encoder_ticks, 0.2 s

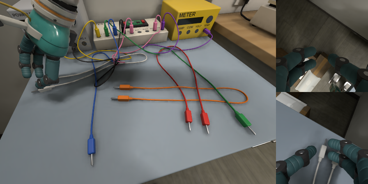R joints 73 21 -71 80 -89 49 -152, 418 163 51, -10 65 -76, 85 45 28, 18, tips 0 -18 145, 12 18 146, -12 17 147. L joints 111 88 -104 108 -92 83 -18, 449 424 239, 13 31 -94, 53 -82 -20, 18, tips 0 18 146, 12 -18 147, -12 -17 147. Torso joints 485. Base. Head -15 52. Camera 181 -19 234, 59 -15 -79, -25 -97 0
2875,2291,1235,2960,1038,2609,324,18,0,-18,145,12,18,146,-12,17,147,3315,3051,866,3277,1007,2992,1838,18,0,18,146,12,-18,147,-12,-17,147,485,0,0,2048,1882,2643

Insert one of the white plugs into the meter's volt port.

2874,2291,1235,2960,1038,2608,323,19,0,-19,145,12,17,147,-12,17,146,3315,3050,865,3276,1007,2992,1838,18,0,18,146,12,-18,147,-12,-17,147,485,0,0,2048,1884,2643
